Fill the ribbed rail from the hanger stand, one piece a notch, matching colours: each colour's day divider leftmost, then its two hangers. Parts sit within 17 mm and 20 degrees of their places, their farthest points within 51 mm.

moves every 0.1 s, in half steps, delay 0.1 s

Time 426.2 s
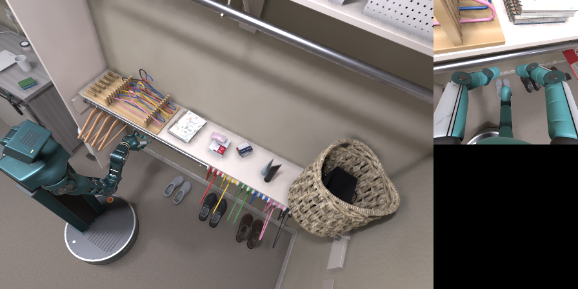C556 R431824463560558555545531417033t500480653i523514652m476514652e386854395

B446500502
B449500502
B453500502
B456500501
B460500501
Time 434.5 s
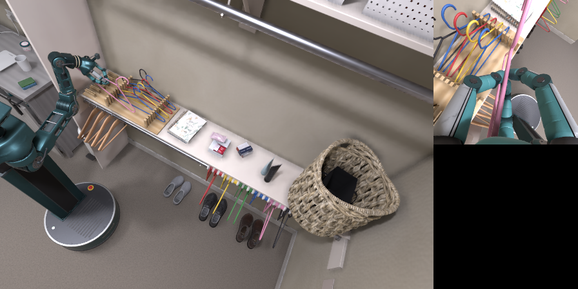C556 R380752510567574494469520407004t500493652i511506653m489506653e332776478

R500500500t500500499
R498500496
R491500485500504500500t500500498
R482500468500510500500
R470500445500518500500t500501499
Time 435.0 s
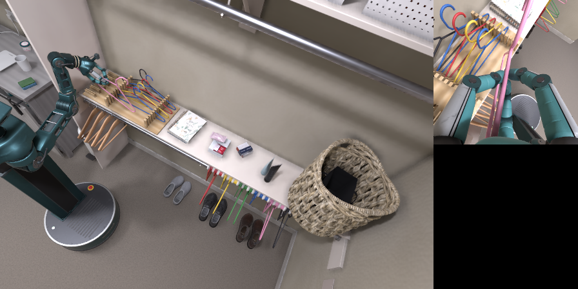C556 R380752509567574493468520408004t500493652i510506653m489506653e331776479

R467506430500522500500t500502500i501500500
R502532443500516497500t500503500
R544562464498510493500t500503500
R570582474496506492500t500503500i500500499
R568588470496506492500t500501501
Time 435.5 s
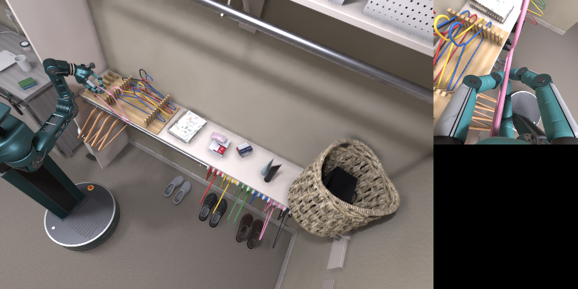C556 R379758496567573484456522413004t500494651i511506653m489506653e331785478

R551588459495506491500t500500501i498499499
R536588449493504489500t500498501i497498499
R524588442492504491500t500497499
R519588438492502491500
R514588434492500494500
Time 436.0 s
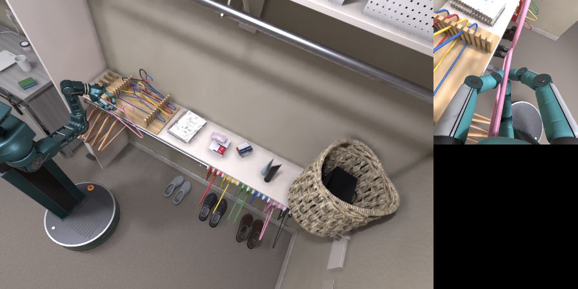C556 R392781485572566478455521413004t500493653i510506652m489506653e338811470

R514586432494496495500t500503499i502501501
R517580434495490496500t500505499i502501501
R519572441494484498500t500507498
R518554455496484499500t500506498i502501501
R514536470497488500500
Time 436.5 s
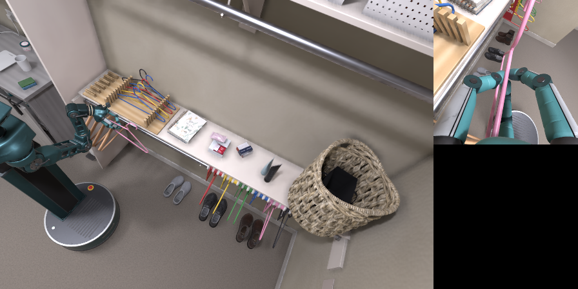C556 R396802468577561480462518409004t500495651i511506653m489506653e340835453

R507518485t500501499
Rt500498500i499499500
Rt500495501i497498499
Rt500494501
Rt500494501i499499499
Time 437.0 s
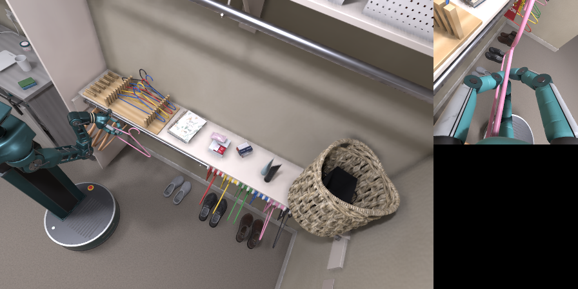C556 R398807464578561483467517407004t500494651i511506653m489506653e341840447

Rt500497501 B502500500
Rt500502500 B506500500
Rt500507499 B512500500
R504500498t500507499i501500500 B517500499
Rt500508499i501501501 B521500499
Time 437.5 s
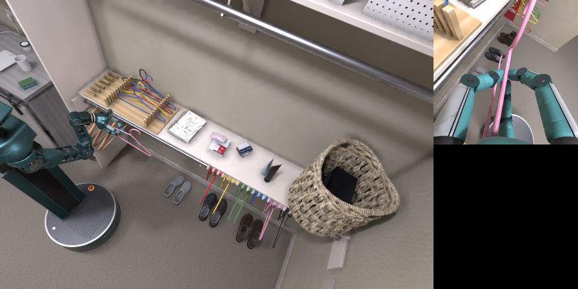C556 R400807464578561483467517407006t500490653i510506652m489506653e343840446

Rt500508497 B525500499
Ri499500500 B530500499
Rt500503496i497499499 B535500498
Rt500498498i496498498 B539500498
Rt500497498i494497497 B544500498
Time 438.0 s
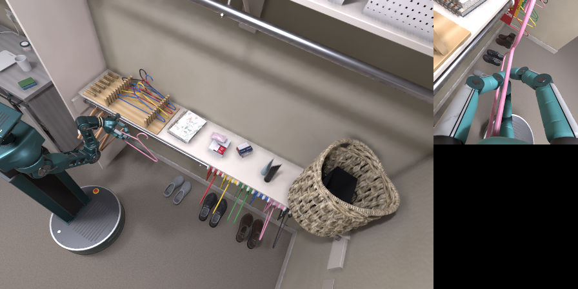C556 R412807457577561483466517407004t500496652i512507653m489506653e356840439

B547500497
Rt500499502i501500500 B551500497
Rt500502502 B554500497
Rt500506500 B558500498
Rt500505500 B561500497
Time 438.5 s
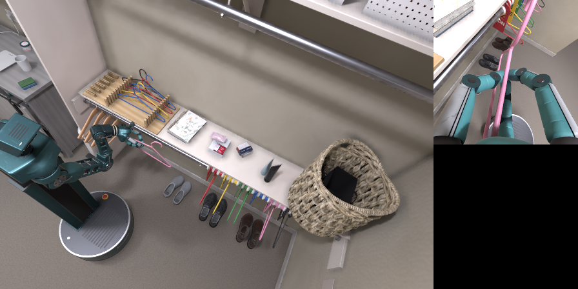C556 R435807444577561482465517408004t500493652i510506652m489506653e378840426

Rt500504499i501500501 B564500497
Rt500501499 B568500497
Rt500498498i499500500 B570500497
Rt500497498i498499499 B572499496
Rt500497498i497498499 B574499496
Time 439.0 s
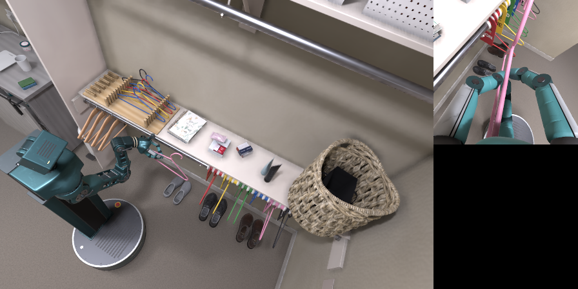C556 R465807426577561482465517408004t500495652i511507653m489506653e407840409

Rt500497499i499499499 B575500497
Rt500498500 B577500499
Rt500500502 B577500497
Rt500507499i501501500 B579500496
Rt500507499 B579500496
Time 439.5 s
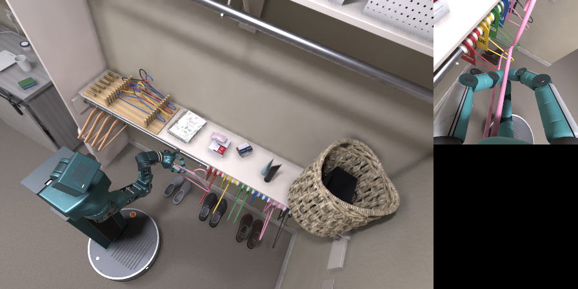C556 R496807407577561481464517409005t500491650i510506652m489506653e442840389

Rt500507499 B580499496
Rt500505500i500500501 B579499496
Rt500503500 B579500498
Rt500499500i498499500 B578500499
Rt500496499i496498499 B578500497
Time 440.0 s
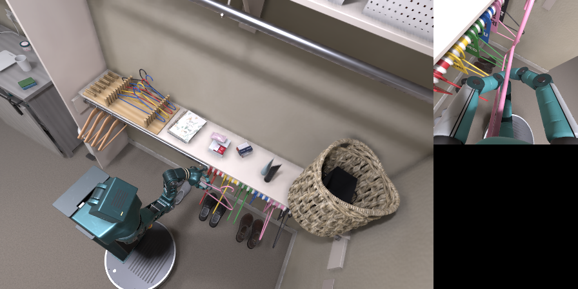C556 R535807382576561480462517409004t500496652i512507653m489506653e477840368

Rt500497498i495497498 B576500496
B575500496
Rt500501500i501501499 B573500496
Rt500502501i502501500 B570499496
Rt500504500 B568500497
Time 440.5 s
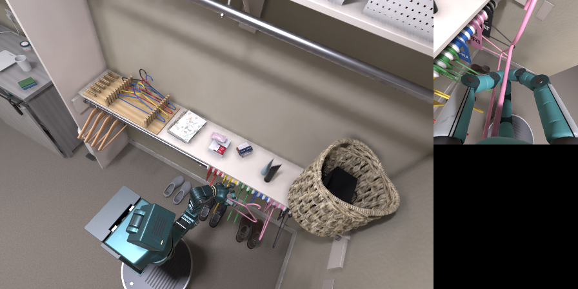C556 R569807361576561479461517409003t500492651i509505652m489506653e512840346

Rt500504501 B566500498
Rt500503500i501501500 B563500499
Rt500501499 B559500497
Rt500499498 B556500497
Rt500497498i499499500 B552500497
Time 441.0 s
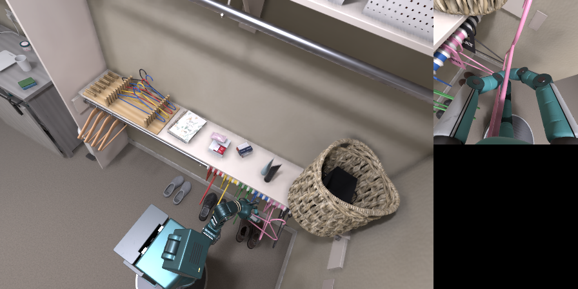C556 R598807342576561478460517410004t500495652i511507653m489506653e540840328

Rt500497498i498499500 B549500497
Rt500496499 B545500498
Rt500498500i499500500 B541500498
Rt500501502 B536500498
Rt500507500 B532500498
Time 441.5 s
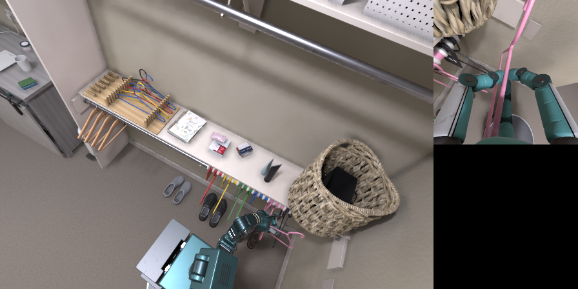C556 R620807328576561478460517410006t500490650i510506653m489506653e561840314

B528500499
Rt500507499 B523500499
Ri500500499 B518500500
Rt500503499 B513500500
Rt500500499i498499498 B508500500
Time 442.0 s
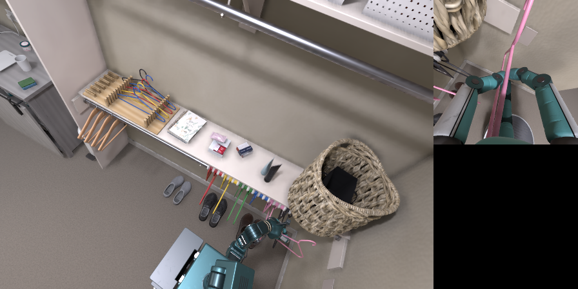C556 R631807320576561477459517410004t500495652i511507653m489506653e573840307

Rt500497499i497498498 B504500500
Rt500497498i496497498
hold
Rt500500501i501500502
Rt500502501
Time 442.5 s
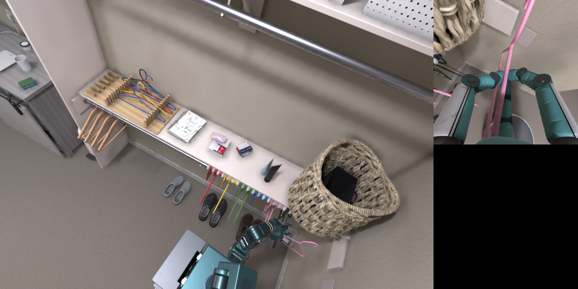C556 R633807319576561477459517410004t500492651i509505651m489506653e575840306

Rt500506500i502501501
Rt500505500
Rt500504499i500500499
Rt500502499
Rt500499498i498499498
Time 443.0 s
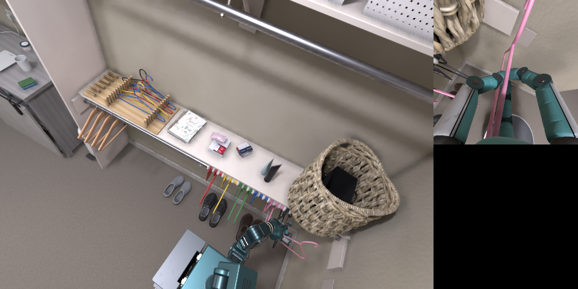C556 R633807319576561477459517410004t500496652i512507653m489506653e575840306

Rt500497498i497498498
R506502499500498500500t500497498i496498498
R517508495498492499500t500496499i497498500
R532520492497484497500i498499501
R547532486495474496500t500500502i500500501
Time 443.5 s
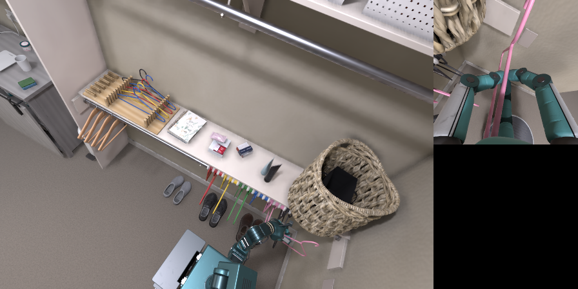C556 R634808319576561479461517409004t500492650i509505651m489506653e576840304

R551538482497466497500t500507500i502501501
R549542478498462496500
R541542474498462496500t500507499i503502500
R531542471499462494500t500505499i503502500
R518538471501460496500t500503500i502501499
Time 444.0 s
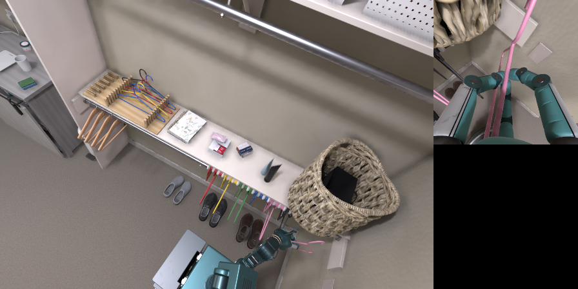C556 R647817314581558499489515402003t500495651i511506653m489506653e580849285

R505536471504460495500t500500499
R494528475505460494500t500498500i498499499
R482524478505462494500t500497500i496498500
R471518482505462494500t500496499
R463512486508462493500t500496499i499499500
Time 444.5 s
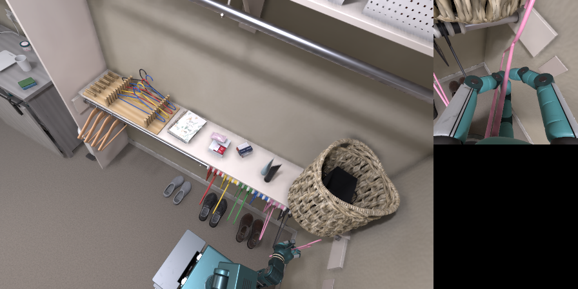C556 R647826308580553528523517404004t500494652i511507652m489506653e575856266

R456506491509462495500
R451500494509462495500t500500499
R446496497509462495500t500503500
R443496500508462496500t500507499
R444496506510462498500t500507499
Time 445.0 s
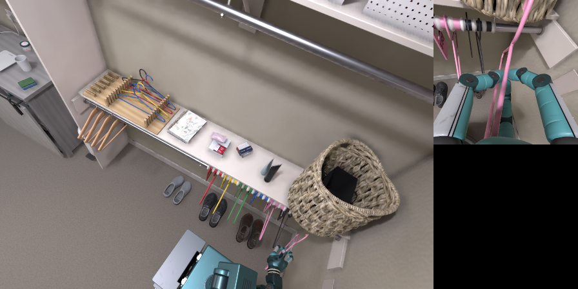C556 R636827306568546557554521419005t500491651i510506652m489506653e569859258

R446500510510460498500t500507499i500500501
R449502513510462498500
R453500514508466499500t500503500
R462498513510470500500t500499500i497498499
R472498509507478501500t500497500i496498498
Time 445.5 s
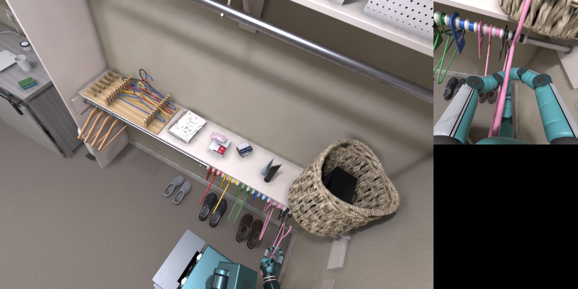C556 R621826309546539580578525442004t500496652i512507654m489506653e567860255

R483500505506486499500
Rt500499499i500500499
Rt500500498
Rt500501498i502501499
hold
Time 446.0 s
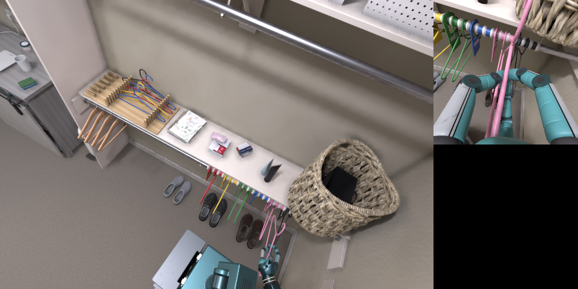C556 R617826311537535586584527453004t500493651i510506652m489506653e566860255

R502506504t500502500i501501500
R505522509498500499500
R510542516498502496500t500503501i499499501
R514560524497502495500t500502501i496498500
R519572531498502493500t500501501
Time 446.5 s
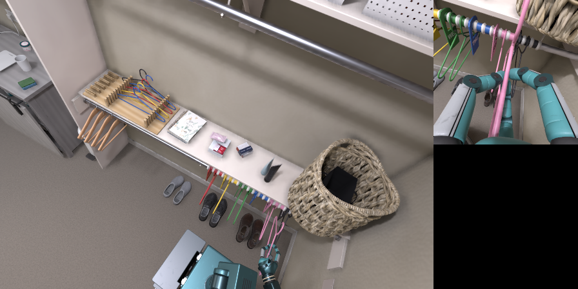C556 R618830312538536585584526452004t500494651i512507652m489506653e564861256

R521576538499502492500t500499501i496497500
R523574542503502493500t500498500i496498499
R525570546506500492500t500497499
R528566551509500492500
R530560555512500492500
